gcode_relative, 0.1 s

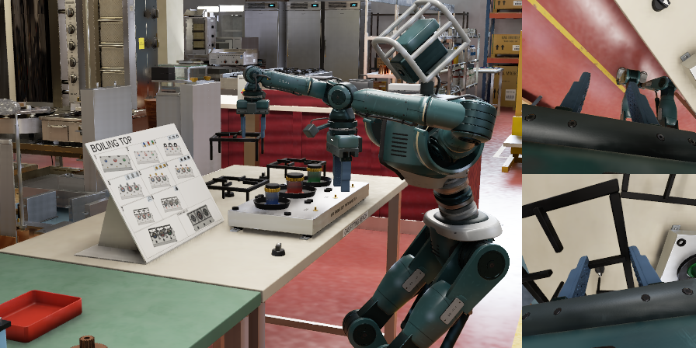R 446 -535 1015, -1 0 -100, -95 30 1, 56. L 385 362 1012, -1 0 -100, 0 -100 0, 53. Base. Camera 880 2047 1362, -17 -97 -18, -98 18 0

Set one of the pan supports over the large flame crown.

T1 G91 G1 X-2.8 Y22.6 Z7.8 A0.1 B0.3 C5.2 S46.0
